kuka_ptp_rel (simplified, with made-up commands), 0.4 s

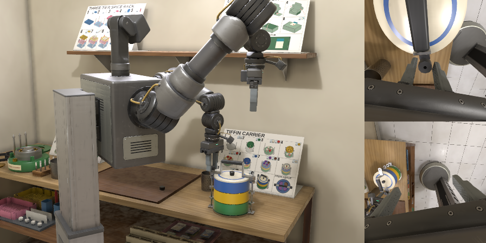R joints 151 35 -121 118 -74 46 -154, 414 -263 515, 0 0 -100, -64 -77 0, 110. L joints 96 15 -111 100 -70 2 105, 499 115 184, 0 0 -100, -94 -35 0, 33. Torso joints 814. Camera -431 -1314 715, 47 86 -19, 88 -48 0

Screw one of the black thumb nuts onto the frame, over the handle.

R: PTP_REL {A1 0.13, A2 -0.05, A3 -0.02, A4 -0.14, A5 -0.11, A6 0.17, A7 -0.17}
L: PTP_REL {A1 0.78, A2 -0.27, A3 -0.99, A4 0.24, A5 0.86, A6 0.41, A7 43.30}
SET_torso({t1 -1.2})
